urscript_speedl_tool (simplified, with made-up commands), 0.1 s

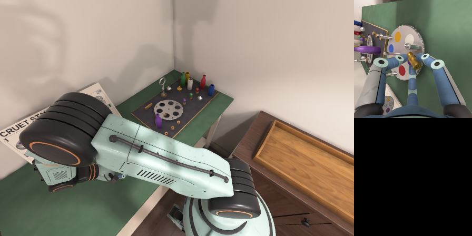R -227 654 234, 62 68 40, -57 74 -37, 22, tips 0 -21 147, 15 8 151, -18 8 150. Base. Camera 1504, 0 78 62, 100 0 0

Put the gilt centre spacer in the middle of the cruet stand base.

speedl(in_tool([0.000, 0.000, 0.000, 0.00, 0.00, 0.00]), a=5)
rq_move(242)
set_thumb([0.000, 0.000, 0.000])
set_index([0.000, 0.000, 0.000])
set_middle([0.013, -0.001, 0.009])
set_base([0.000, 0.000, 0.00])
